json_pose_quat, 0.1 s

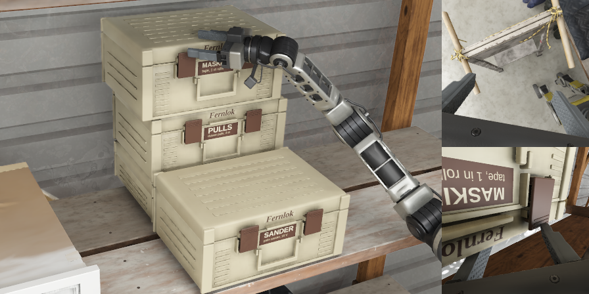R 499 -621 1612, 71 -70 -3, 67 69 -27, 71. L 365 229 1438, 28 -7 -96, -62 -77 -13, 110. Camera 1235 835 2155, -44 -78 -45, -88 47 5
{"right": {"position": [0.499, -0.621, 1.612], "rotation": [0.602, 0.181, 0.696, -0.347], "gripper": 0.071}, "left": {"position": [0.365, 0.229, 1.438], "rotation": [0.015, -0.930, 0.338, -0.147], "gripper": 0.110}}

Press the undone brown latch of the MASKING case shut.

{"right": {"position": [0.500, -0.625, 1.603], "rotation": [0.597, 0.193, 0.701, -0.339], "gripper": 0.063}, "left": {"position": [0.367, 0.225, 1.438], "rotation": [0.017, -0.930, 0.338, -0.145]}}
